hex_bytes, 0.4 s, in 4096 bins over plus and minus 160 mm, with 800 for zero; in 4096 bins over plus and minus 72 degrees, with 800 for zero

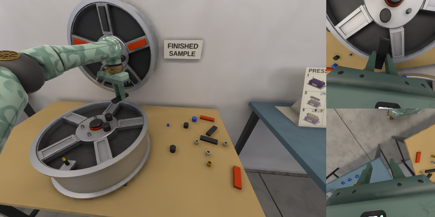R 494 245 18, 0 100 1, -93 0 36, 50. L -208 293 535, 0 100 -1, -86 0 50, 25. Base. Head 21 34. Camera 527, 0 56 83, 100 0 0

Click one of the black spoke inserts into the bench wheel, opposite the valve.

8008008008008008008B98CCA338BB7F87FC62FDD2800800800800800
